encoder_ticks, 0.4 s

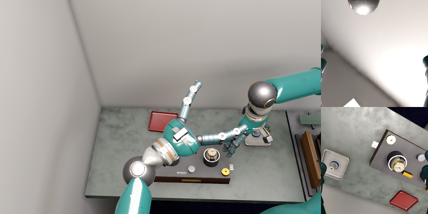R joints 156 60 -72 107 131 -104 -1, 365 -68 1048, 0 0 -100, 0 100 0, 126, tips 0 -75 146, 12 74 147, -12 74 147. L joints 67 141 3 113 56 42 -1, 345 86 1343, 20 -97 16, 95 23 21, 126, tips 0 75 145, 12 -75 147, -12 -74 147. Torso joints 292. Base. Camera -27 391 1963, 56 -24 -79, -45 -89 -4
3825,2734,1231,3269,3541,869,2032,126,0,-75,146,12,74,147,-12,74,147,2809,3653,2085,3332,2681,2527,2039,126,0,75,145,12,-75,147,-12,-74,147,292,0,0,2048

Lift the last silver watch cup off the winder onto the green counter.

3825,2733,1231,3268,3541,869,2032,126,0,-75,146,12,74,147,-12,74,147,2847,3663,1981,3362,2861,2468,1997,126,0,75,145,12,-75,146,-12,-74,147,293,0,0,2048
